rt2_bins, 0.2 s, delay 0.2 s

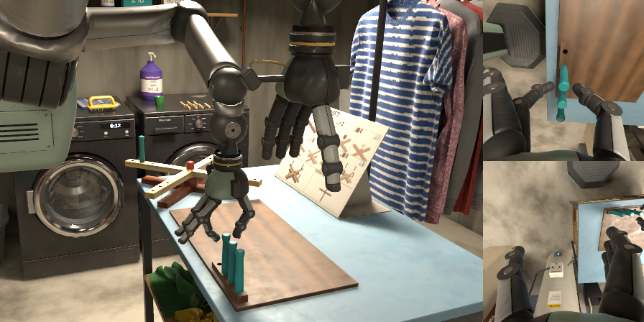R 415 -338 379, 0 0 -100, 0 100 0, 126, tips 0 -75 145, 23 74 147, 0 74 147, -23 74 147. L 429 2 121, 0 1 -100, 100 1 0, 28, tips 0 24 144, 23 -98 134, 0 -22 146, -23 -102 129. Base. Camera 82 -922 580, 36 89 -29, 93 -37 2

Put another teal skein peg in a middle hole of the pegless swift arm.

0 128 128 128 128 128 128 0 128 128 128 128 128 128 128 128 128 128 128 128 128 128 111 128 128 128 196 128 128 128 128 128 128 128 128 128 128 128 128 128 128 128
